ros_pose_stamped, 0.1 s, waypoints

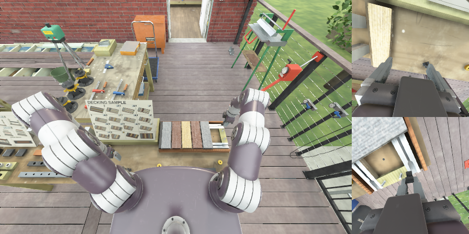R 515 -370 102, 0 0 -100, 96 -26 0, 19. L 251 398 119, 1 -1 -100, 2 -100 1, 94. Base. Head 0 55. Camera 11 0 902, 58 0 -82, 0 -100 0
right_pose: {position: {x: 0.5150, y: -0.3696, z: 0.1020}, orientation: {x: 0.794, y: 0.607, z: 0.000, w: 0.003}}
right_gripper: {position: 0.0188}
left_pose: {position: {x: 0.2512, y: 0.3977, z: 0.1187}, orientation: {x: 1.000, y: 0.012, z: 0.003, w: 0.004}}
left_gripper: {position: 0.0938}
base: {forward: 0.0000, left: 0.0000, turn_left: 0.000}
head: {pan: 0.000, tilt: 0.958}

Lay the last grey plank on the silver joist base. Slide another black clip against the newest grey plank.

right_pose: {position: {x: 0.5262, y: -0.3807, z: 0.1004}, orientation: {x: 0.728, y: 0.686, z: 0.002, w: 0.004}}
right_gripper: {position: 0.0000}
left_pose: {position: {x: 0.2360, y: 0.4738, z: 0.1203}, orientation: {x: 1.000, y: 0.000, z: 0.002, w: 0.001}}
base: {forward: 0.0004, left: 0.0001, turn_left: 0.000}
